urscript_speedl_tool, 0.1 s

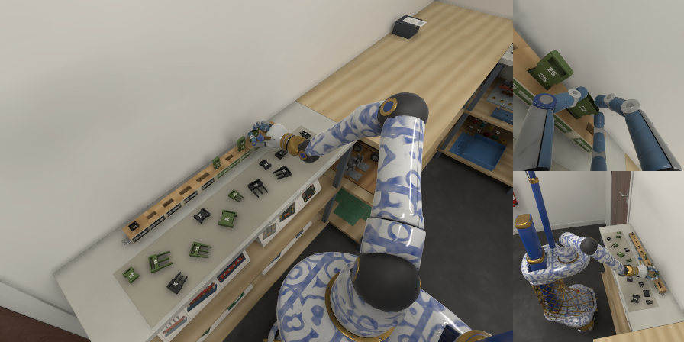R -18 704 790, -69 22 69, 55 -47 69, 26, tips 0 -28 147, 2 1 143, -28 18 148. Base. Camera 793, -2 77 64, 100 2 0

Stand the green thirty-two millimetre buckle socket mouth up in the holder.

speedl(in_tool([-0.010, -0.016, 0.003, -0.02, -0.04, -0.18]), a=5)
rq_move(235)
set_thumb([0.000, 0.000, 0.000])
set_index([0.000, 0.000, 0.000])
set_middle([0.000, 0.000, 0.000])
set_base([0.000, 0.000, 0.00])
